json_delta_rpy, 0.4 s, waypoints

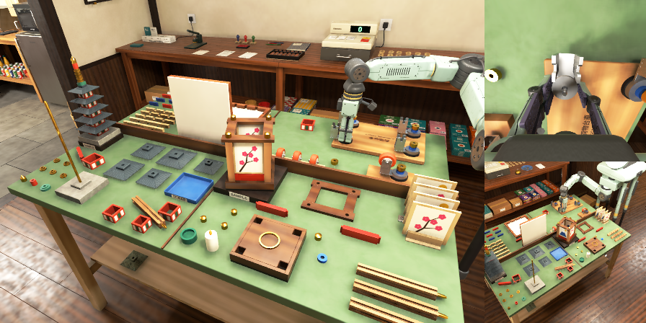R 605 -267 50, 0 0 -100, -9 -100 0, 43. Base. Camera 615 829 642, 30 -77 -56, -94 -33 -5

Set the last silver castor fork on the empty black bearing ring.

{"arm": {"position": {"x": 0.0, "y": 0.1, "z": -2.2}, "rotation": {"roll": 0.0, "pitch": -0.1, "yaw": 0.0}, "grip": 0.51}}
